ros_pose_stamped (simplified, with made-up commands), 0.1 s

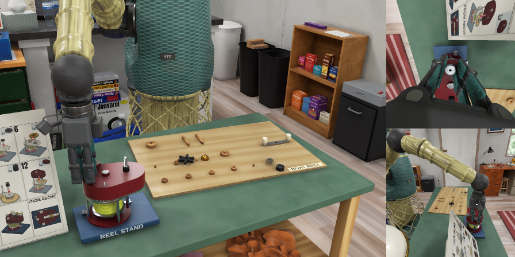R 967 -170 152, 0 0 -100, -100 -8 0, 24. Camera 1755 49 631, -91 3 -42, 3 100 2
pose: {position: {x: 0.9667, y: -0.1699, z: 0.1519}, orientation: {x: 0.735, y: -0.679, z: 0.002, w: 0.000}}
gripper: {position: 0.0242}

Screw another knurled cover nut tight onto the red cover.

pose: {position: {x: 0.9660, y: -0.1697, z: 0.1526}, orientation: {x: 0.875, y: -0.484, z: 0.001, w: 0.000}}
